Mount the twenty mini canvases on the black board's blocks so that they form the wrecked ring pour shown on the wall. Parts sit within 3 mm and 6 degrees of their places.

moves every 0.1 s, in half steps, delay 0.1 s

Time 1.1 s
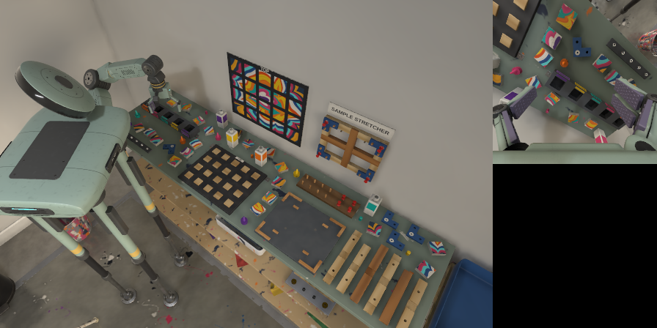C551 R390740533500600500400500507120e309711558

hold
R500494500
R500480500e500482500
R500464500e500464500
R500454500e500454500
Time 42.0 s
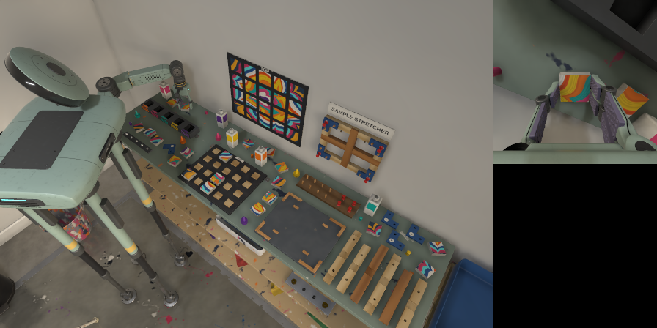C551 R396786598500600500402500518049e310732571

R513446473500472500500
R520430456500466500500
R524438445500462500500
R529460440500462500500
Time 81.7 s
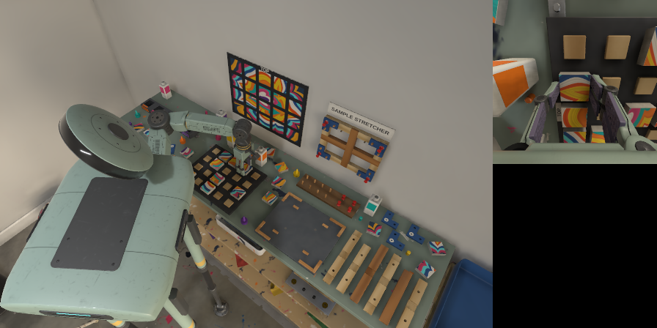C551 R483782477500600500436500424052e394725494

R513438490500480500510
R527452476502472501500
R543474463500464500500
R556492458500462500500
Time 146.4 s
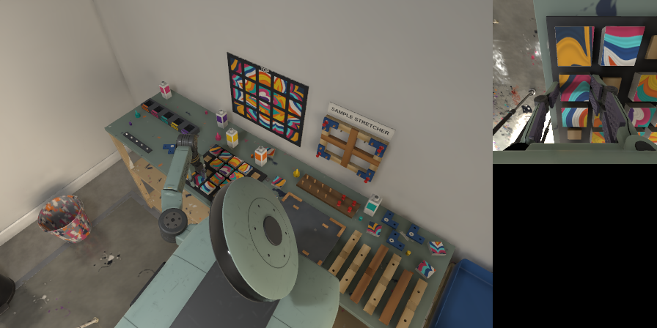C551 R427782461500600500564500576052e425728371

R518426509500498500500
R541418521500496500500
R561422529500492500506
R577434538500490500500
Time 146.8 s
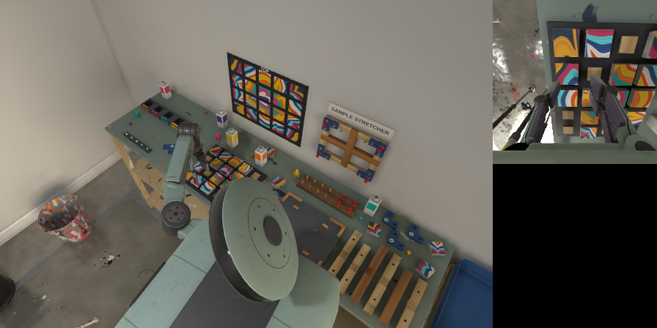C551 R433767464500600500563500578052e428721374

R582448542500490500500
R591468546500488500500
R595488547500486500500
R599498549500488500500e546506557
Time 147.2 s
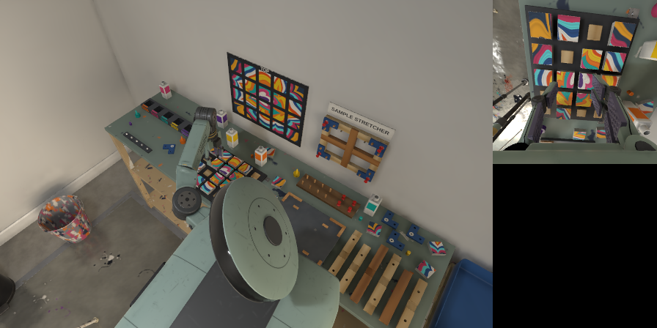C551 R452758473500600500556500583058e437715384

R597500548500488500500e550506557
R595502547500488500500
R597500548500486500500
R597500548500486500500
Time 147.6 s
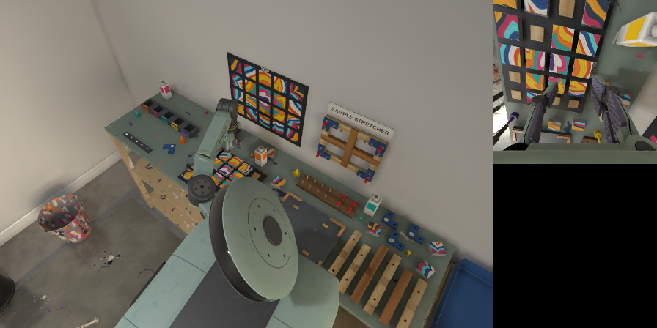C551 R472758483500600500548500588058e448715396

R597500548502486501500
R597500548502488501500
R599502549502488501500
R597502548502488501500
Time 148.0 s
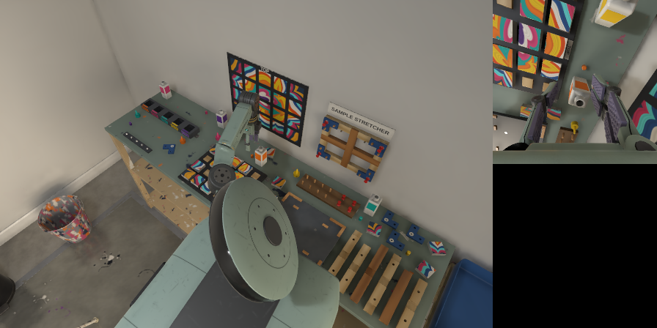C551 R494758493500600499539501592058e465716408

R591502546503488499500
R584506543501490498500
R564518533500492500500
R539542520
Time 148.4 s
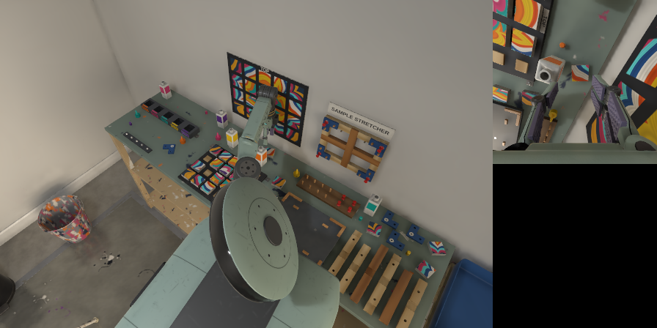C551 R512759503500600499531501595058e487718417

R513562510502498501500
R500570504
R500572500
R500562500
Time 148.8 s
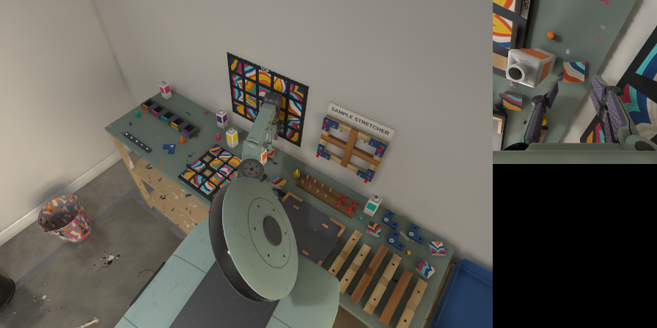C551 R516774504500600500530500596058e488725419

R498550499
R500530500
R500516500
hold
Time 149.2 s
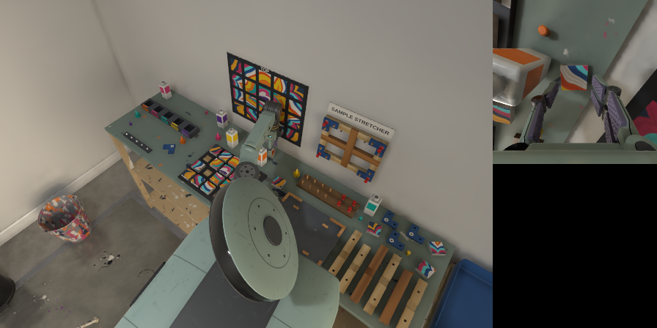C551 R516781504500600500530500596058e486728420

hold
hold
R500508500
R500516500
R499520502
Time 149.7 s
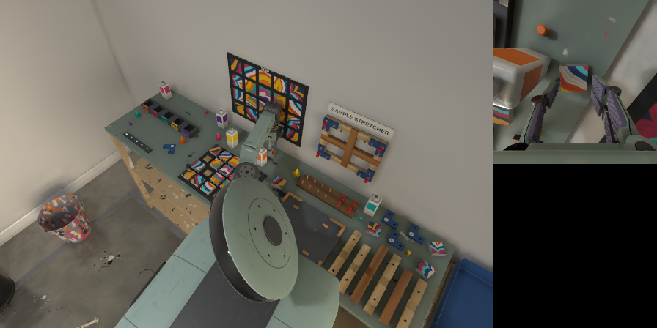C551 R516783504500600500530500595058e485729420

R500518500
R500516500
R500510500500498500484
R500506500
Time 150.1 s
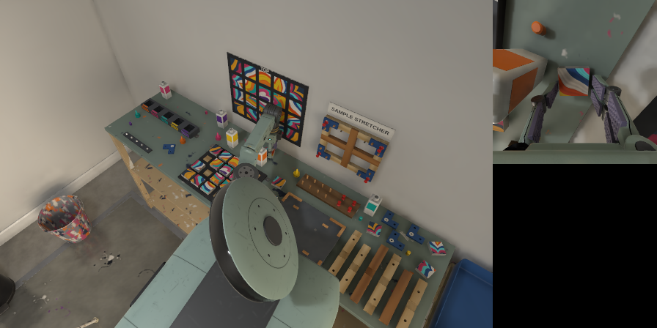C551 R516786505500600500529500596058e485731420

hold
R500502500
hold
hold
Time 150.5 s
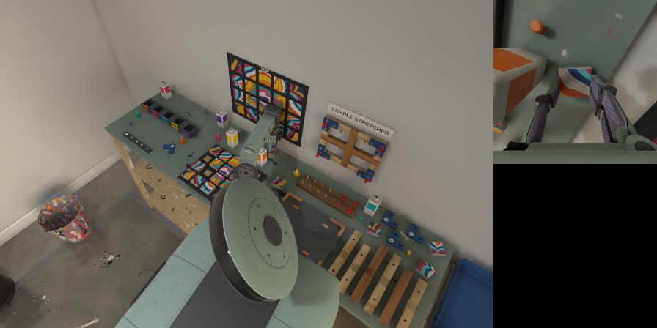C551 R516786504500600500529500596049e485731420

R500500500500500500492
hold
hold
R500490500
R502474501
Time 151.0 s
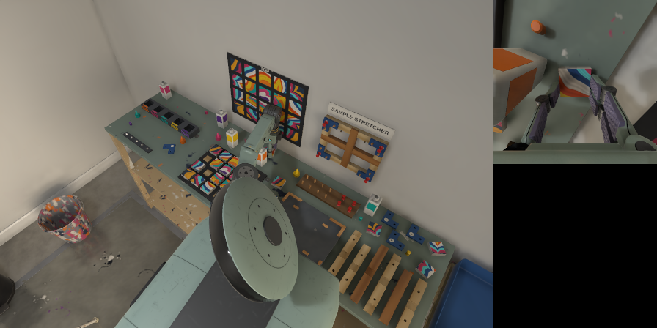C551 R516786504500600500529500596049e485731420

R502446501500502500500
R500422500500506500500
R498410499500516500500
R500410500500528500500
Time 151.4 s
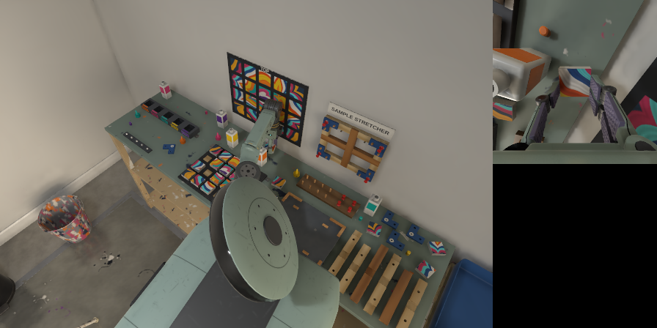C551 R516776505500600500531500595049e487726419

R502420501500536500500
R500430500499538502500
R500456500499538502500
R500482500500538500500
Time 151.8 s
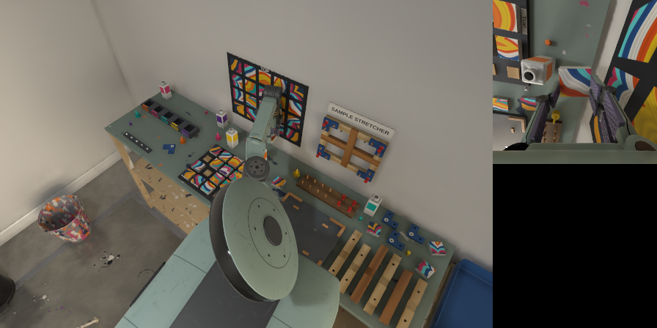C551 R516759505500600500553500585049e496719419

R499498502500538500500
R498500499500538500500
R500500496500538500500
R495500491500538500500
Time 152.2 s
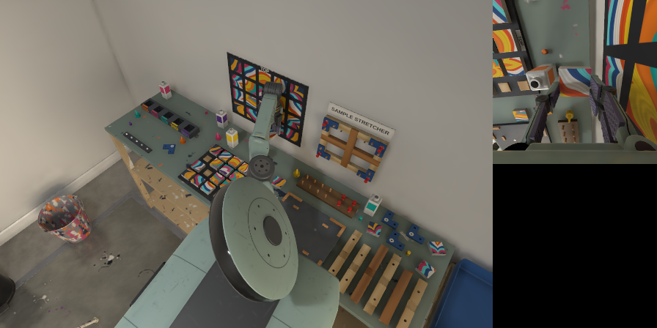C551 R516756504500600500576500565049e498719419

R483500478500540500500
R473500461500540500500
R465500447501538498500
R466498441499538497500
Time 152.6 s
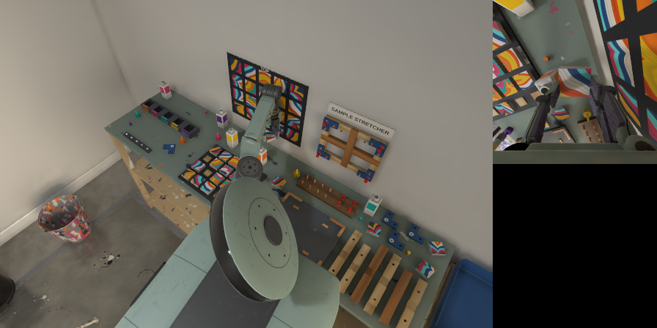C551 R513756500499600500590501543049e486717417

R462500439498538499500
R462500439498538499500
R464500440498538499500
R462498439498538499500
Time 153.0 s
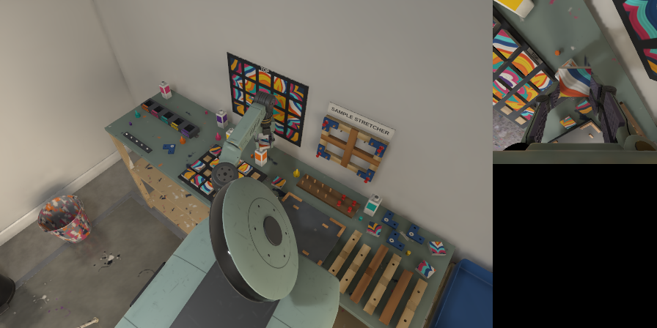C551 R505756488500600501599500516049e466715408

R461498441498538499500
R461500441498538499500
R463500442498538499500
R462500439498538499500
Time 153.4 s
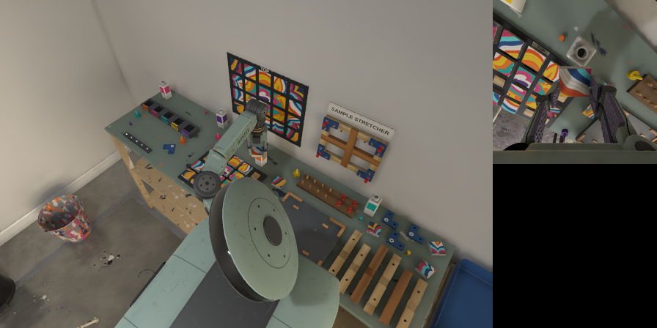C551 R497756475500600501599500488049e452715399

R462504439498538499500
R461514441499538502500
R463534442499538502500
R467556448498536499500
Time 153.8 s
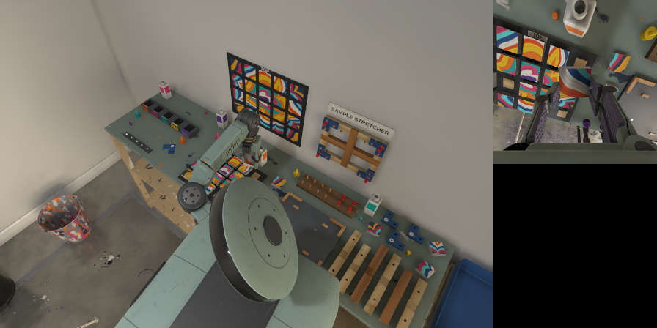C551 R489757462500600501592500460049e440716388

R474570459498536499500
R483572474498532499500
R491564485500520500500
R498552495
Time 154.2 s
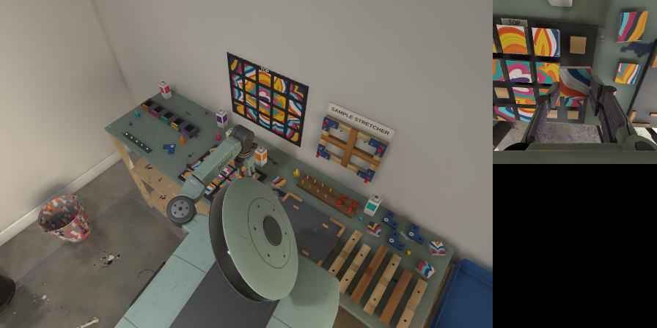C551 R483771453500600500579500438049e431725381

R500530500500500500500
R500516500
hold
R500502500
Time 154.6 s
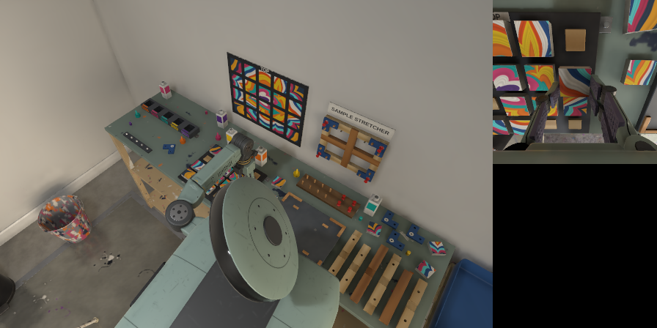C551 R483778453500600500576500436049e430729380

hold
hold
R502506501
R502514501
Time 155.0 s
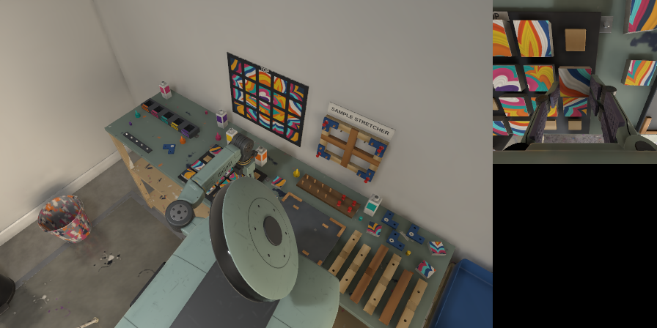C551 R483779453500600500577500436049e430729380

R500518500
R499518502
R500514500
R500512500
